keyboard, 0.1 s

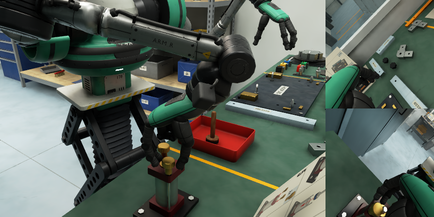R 4 290 426, 1 100 0, -92 1 40, 31, tips 15 24 124, 24 69 126, 6 70 125, -9 40 66, -21 39 60. L 363 177 934, 1 100 0, -66 1 75, 96, tips 15 12 123, 21 -106 124, 4 -106 125, -12 -107 122, -28 -104 102. Base. Camera 435, -1 40 92, 100 2 0

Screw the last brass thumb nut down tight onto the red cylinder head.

R> x8 thumb 0 3 0 index 0 -3 0 middle 0 -3 0
